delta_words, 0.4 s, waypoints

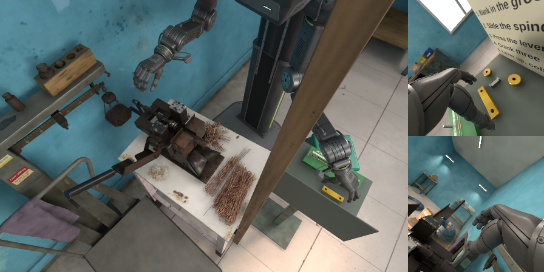R -202 640 556, -35 75 -57, -39 -67 -64, 35, tips 12 15 105, 18 63 106, 3 63 105, -10 64 102, -23 65 92. L 445 844 264, 0 100 0, -76 0 65, 81, tips 13 11 103, 20 -88 104, 6 -90 105, -8 -34 55, -18 -33 50. Base. Camera 925, -2 87 50, 100 2 0

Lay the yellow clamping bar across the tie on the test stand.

R right 1 tipaway 0 open 1t500499500i500501500m500500500r500500500l500500500 L down 32 near 2 ccw 3t500499500i499499500m500500500r500500500l500500500 B500500500
